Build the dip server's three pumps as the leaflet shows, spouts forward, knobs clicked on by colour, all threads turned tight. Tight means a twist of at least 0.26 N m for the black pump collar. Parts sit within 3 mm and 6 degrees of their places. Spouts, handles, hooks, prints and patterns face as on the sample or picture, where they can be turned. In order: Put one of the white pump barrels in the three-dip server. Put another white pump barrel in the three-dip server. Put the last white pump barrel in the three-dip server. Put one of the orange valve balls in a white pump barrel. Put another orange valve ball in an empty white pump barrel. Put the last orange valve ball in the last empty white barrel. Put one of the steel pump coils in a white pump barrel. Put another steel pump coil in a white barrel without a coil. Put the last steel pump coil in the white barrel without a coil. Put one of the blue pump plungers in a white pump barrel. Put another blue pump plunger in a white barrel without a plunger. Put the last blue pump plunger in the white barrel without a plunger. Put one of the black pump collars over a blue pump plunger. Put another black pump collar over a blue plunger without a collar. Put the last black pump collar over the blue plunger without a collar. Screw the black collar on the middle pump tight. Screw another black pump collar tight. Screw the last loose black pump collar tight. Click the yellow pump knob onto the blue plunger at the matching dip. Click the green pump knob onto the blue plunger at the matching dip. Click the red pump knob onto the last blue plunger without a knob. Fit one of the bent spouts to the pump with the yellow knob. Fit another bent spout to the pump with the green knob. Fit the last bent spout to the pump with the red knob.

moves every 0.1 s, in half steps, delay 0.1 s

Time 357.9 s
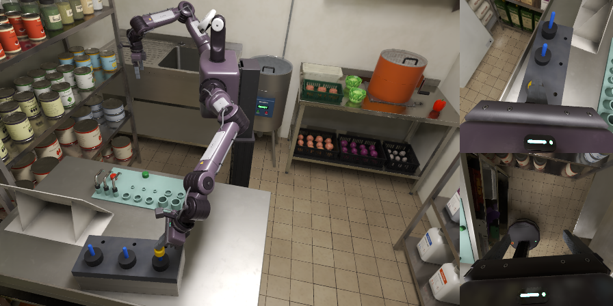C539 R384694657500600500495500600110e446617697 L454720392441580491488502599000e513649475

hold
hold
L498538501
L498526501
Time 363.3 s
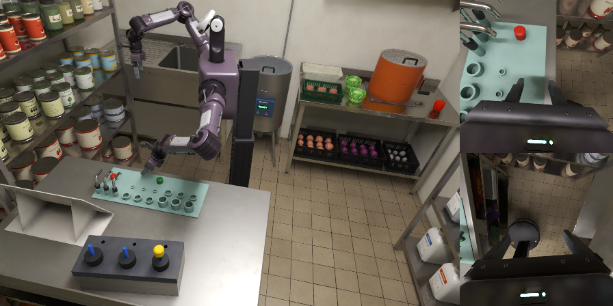C539 R383693656500600500495500600110e447617697 L409766533444582513523500597051e490672470

L535494484501534502500
L539494485501536502500
L539494485500536500500
L537494484500538500500
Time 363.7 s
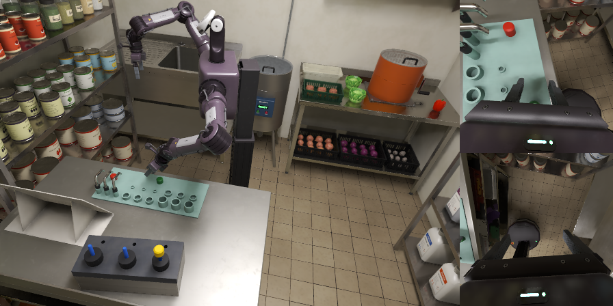C539 R383693656500600500495500600110e446617697 L418764529450582529550500587051e501663471

L537494484500538500500e531484505
L537496484500536500500
L531500486500530500500
L529506491500524500500
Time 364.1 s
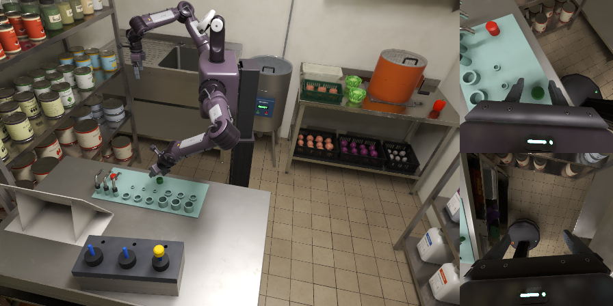C539 R383693656500600500495500600110e446617697 L424764525458582540569500572051e506660472

L517508494500514500500
L510510497500508500500
L504508501
L503504501
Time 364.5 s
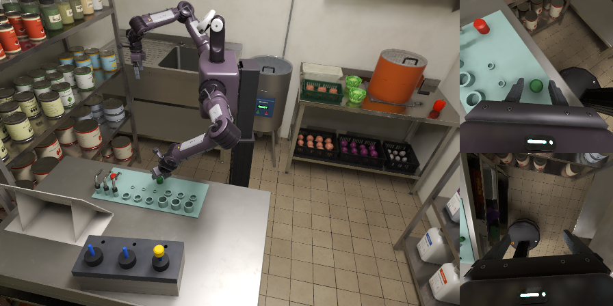C539 R383693656500600500495500600110e446617697 L427766524463581544576500565051e507659472

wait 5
L501498502
hold
hold
hold
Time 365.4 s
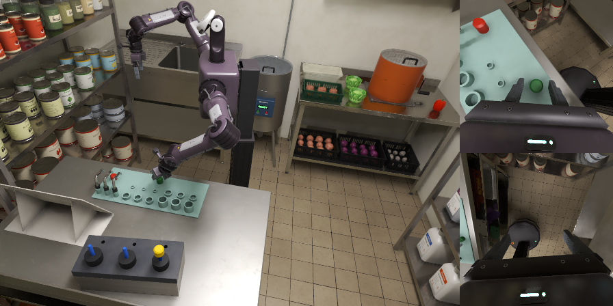C539 R383693656500600500495500600110e446617697 L427766524463582544576500565051e507660472

L503508503497500499500
L506518504
L505526503
L503528501
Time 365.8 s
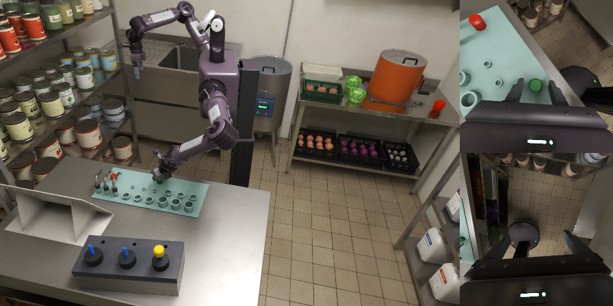C539 R383693656500600500495500600110e446617697 L428769525463582543576500565051e505661471

L501524502
L503518501
L503508501
hold
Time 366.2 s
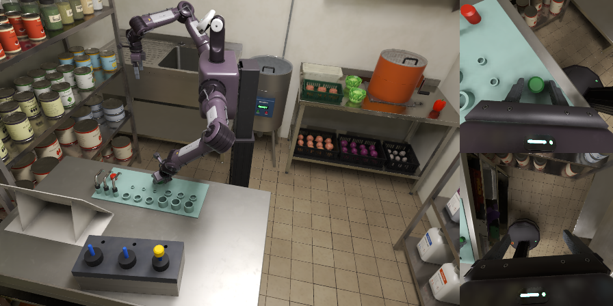C539 R383693656500600500495500600110e446617697 L428774525463582544576500565051e502663471

hold
L502500499500500500460
L500500500500500500460
L501498502500500500460
hold
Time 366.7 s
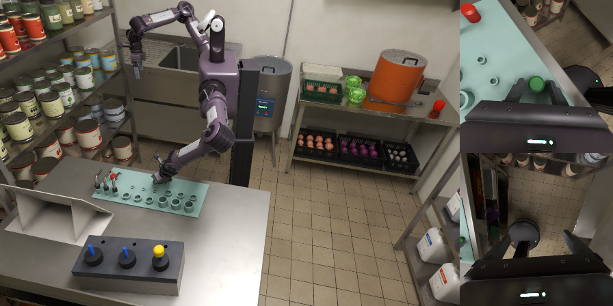C539 R383693656500600500495500600110e446617697 L428774525463582544576500565051e502663471

hold
L503498501500500500460
L503498501500500500490
L503498501500500500490
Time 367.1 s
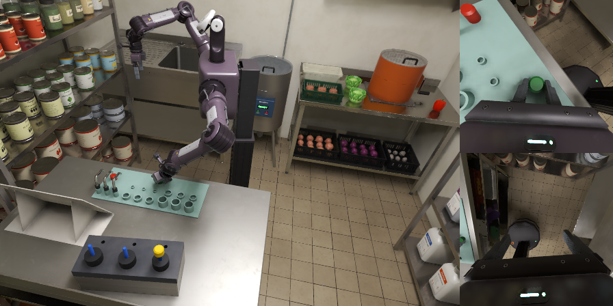C539 R383693656500600500495500600110e446617697 L428774525463582544576500565032e502663471

L501498502500500500490
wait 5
L503486501
L501472497500498500500
L496464480500492500500
